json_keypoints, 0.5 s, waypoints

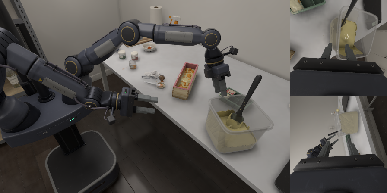R 520 305 197, 63 76 -17, -12 -12 -99, 50. L 628 583 184, 45 2 -89, 79 -46 39, 40. Camera 873 6 654, -60 45 -66, 62 78 -3
{"right": {"points": [445.2, 213.3, 217.3, 524.7, 308.7, 231.6, 516.2, 300.4, 162.6]}, "left": {"points": [574.1, 580.7, 290.9, 651.9, 568.9, 195.5, 604.4, 596.5, 172.1]}}

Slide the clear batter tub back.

{"right": {"points": [445.3, 213.4, 217.3, 524.9, 308.8, 231.5, 516.3, 300.5, 162.5]}, "left": {"points": [522.9, 555.7, 341.9, 606.8, 540.3, 249.4, 546.3, 575.5, 219.8]}}
